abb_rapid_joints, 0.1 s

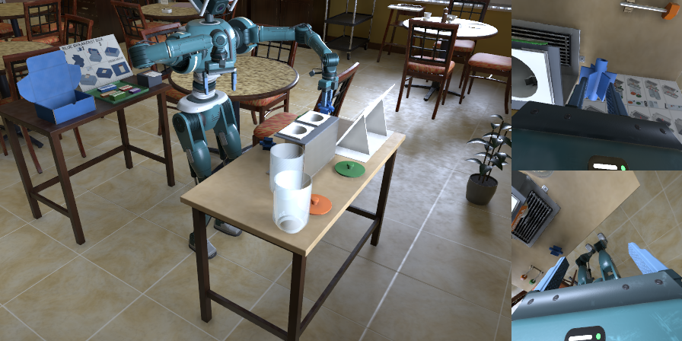R joints 128 70 -107 127 -68 98 -97, 330 -279 394, 0 0 -100, -45 -89 0, 110. L joints 95 33 -106 71 -82 79 34, 569 221 238, 0 0 -100, 4 100 0, 34. Torso joints 466. Base. Camera 1453 -1542 1009, -51 69 -51, 80 60 1
T_ROB_R: MoveAbsJ [128.2,70.3,-106.8,126.7,-68.3,98.2,-97.0], vmax, fine, tool0;
T_ROB_R: g_MoveTo 110.0;
T_ROB_L: MoveAbsJ [95.1,32.9,-105.8,71.0,-81.6,79.0,34.2], vmax, fine, tool0;
T_ROB_L: g_MoveTo 34.3;
Set_torso [466.1];
Set_base [0.0,0.0,0.0];

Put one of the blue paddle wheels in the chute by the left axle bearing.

T_ROB_R: MoveAbsJ [128.1,70.4,-106.8,126.7,-68.4,98.2,-97.1], vmax, fine, tool0;
T_ROB_L: MoveAbsJ [99.9,28.5,-105.8,69.2,-78.3,83.1,37.9], vmax, fine, tool0;
T_ROB_L: g_MoveTo 0.0;
